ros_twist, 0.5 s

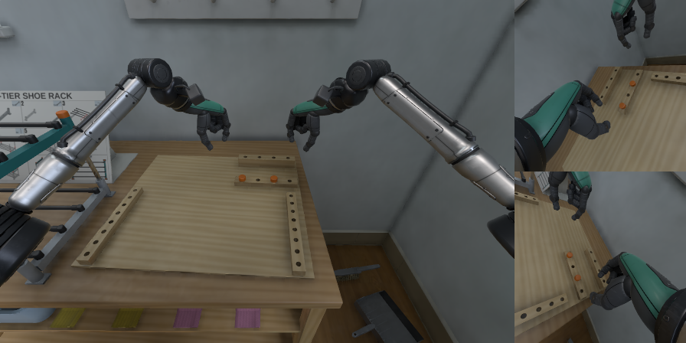R 667 -110 194, 6 6 -100, 77 64 9, 21, tips 15 22 124, 15 72 126, 7 44 74, -10 40 66, -21 39 60. L 671 107 194, 6 -6 -100, -76 64 -8, 21, tips 15 -22 124, 15 -72 125, 6 -43 74, -10 -40 66, -22 -39 60. Base. Head 0 27. Camera 167 0 470, 80 0 -60, 0 -100 0

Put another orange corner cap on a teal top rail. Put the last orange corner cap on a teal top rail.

right_twist: {linear: {x: 0.084, y: 0.099, z: -0.165}, angular: {x: 0.00, y: -0.02, z: -0.01}}
right_gripper: {position: 0.021}
right_thumb: {thumb_x: 0.000, thumb_y: 0.000, thumb_z: 0.000}
right_index: {index_x: 0.000, index_y: 0.000, index_z: 0.000}
right_middle: {middle_x: 0.000, middle_y: 0.000, middle_z: 0.000}
right_ring: {ring_x: 0.000, ring_y: 0.000, ring_z: 0.000}
right_little: {little_x: 0.000, little_y: 0.000, little_z: 0.000}
left_twist: {linear: {x: 0.087, y: -0.102, z: -0.165}, angular: {x: -0.01, y: -0.02, z: -0.01}}
left_gripper: {position: 0.022}
left_thumb: {thumb_x: 0.000, thumb_y: 0.000, thumb_z: 0.000}
left_index: {index_x: 0.000, index_y: 0.000, index_z: 0.000}
left_middle: {middle_x: 0.000, middle_y: 0.000, middle_z: 0.000}
left_ring: {ring_x: 0.000, ring_y: 0.000, ring_z: 0.000}
left_little: {little_x: 0.000, little_y: 0.000, little_z: 0.000}
cmd_vel: {linear: {x: 0.000, y: 0.000}, angular: {z: 0.000}}
head: {pan: 0.00, tilt: 0.00}
